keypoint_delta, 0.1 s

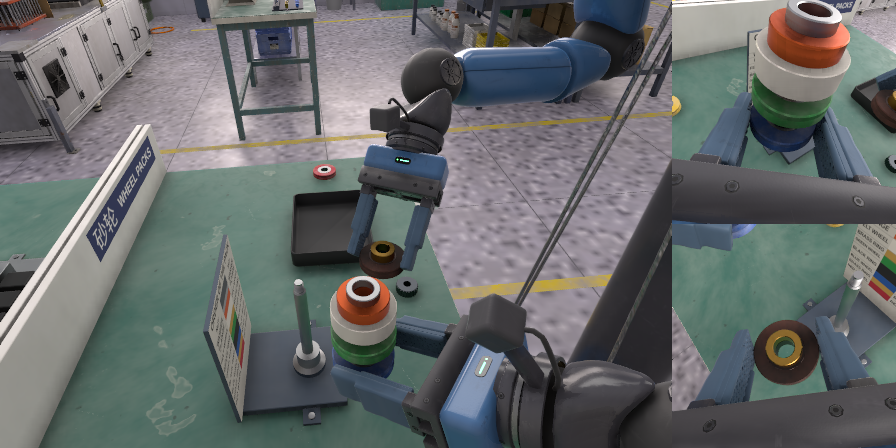R 40 335 370, -32 67 -67, -90 0 43, 54. L 16 321 220, -77 34 54, 57 0 82, 55. Camera 531, -3 62 79, 100 4 0

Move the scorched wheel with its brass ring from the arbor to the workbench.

R519542505492500504510501496 L500500500494499492505499508
